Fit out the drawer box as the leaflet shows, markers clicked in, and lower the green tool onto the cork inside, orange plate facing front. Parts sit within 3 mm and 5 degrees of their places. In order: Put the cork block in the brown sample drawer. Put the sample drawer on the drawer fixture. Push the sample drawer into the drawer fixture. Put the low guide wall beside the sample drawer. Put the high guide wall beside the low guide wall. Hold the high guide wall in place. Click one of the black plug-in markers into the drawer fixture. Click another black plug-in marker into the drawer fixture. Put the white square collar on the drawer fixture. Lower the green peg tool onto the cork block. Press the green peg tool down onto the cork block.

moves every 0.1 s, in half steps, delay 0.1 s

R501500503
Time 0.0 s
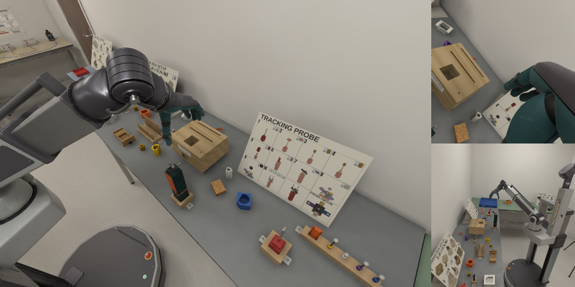C544 R473584355500600500542500591093t515490622i521603619m504605623r487605619l472601598e442545328

hold
Ri501500500r500493502l500498501
Ri502500500m501500500r500464501l501481507
Rm502500500r501441485l504457503
Ri502500500m502500500r503437465l509439482
Rr505459461l509450468
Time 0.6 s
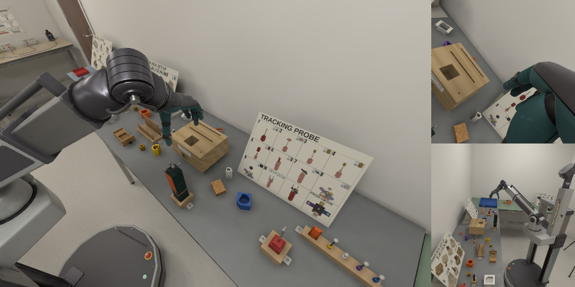C544 R473584355500600500542500591093t515490622i523603619m505605623r487573621l473583605e442545328

Rr503483470l507472469
Rr501497490
Rr500499497l502498494
Rr500499497l501499498 B500499500
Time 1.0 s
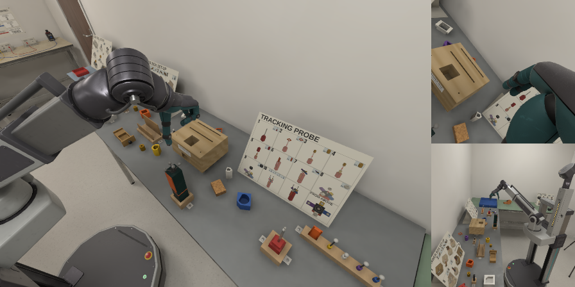C544 R473584355500600500542500591093t515490622i524603619m506605623r491532581l481533573e442545328

Rr500499496 B499495500
Rl500500499 B498490500
B498484500
B497479500
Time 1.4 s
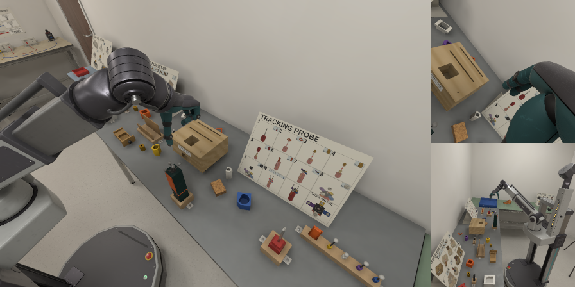C544 R474584354500600500542500591093t515490622i524603619m506605623r491532579l482532571e444545327

B496475501
B495470501
B495465500
B494461500
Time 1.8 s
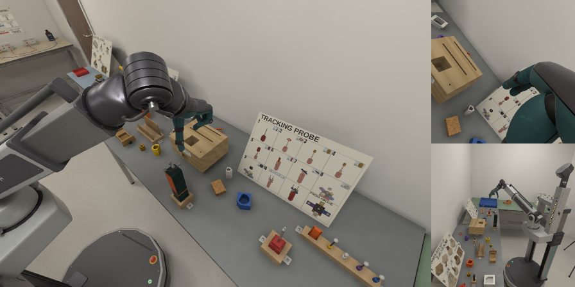C544 R483584348500600500542500591093t515490622i524603619m506605623r491532579l482532570e452545321

B493457501
B493453501
B492450501
B492447501
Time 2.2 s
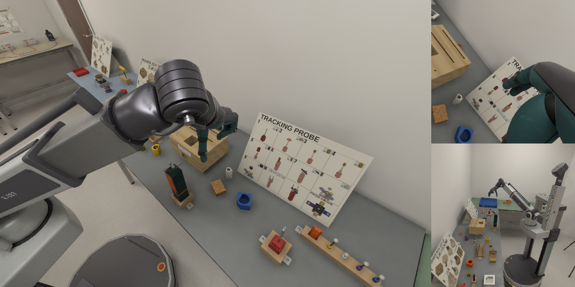C544 R498584338500600500542500591093t515490622i524603619m506605623r491532579l482532570e468545311

B492444501
B491441500
B490440500
B490438501
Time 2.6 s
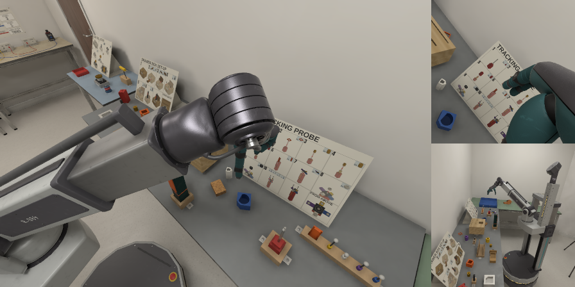C544 R519584325500600500542500591093t515490622i524603619m506605623r491532579l482532570e488545299

B491437501
B491437501
B490437501
B490437501
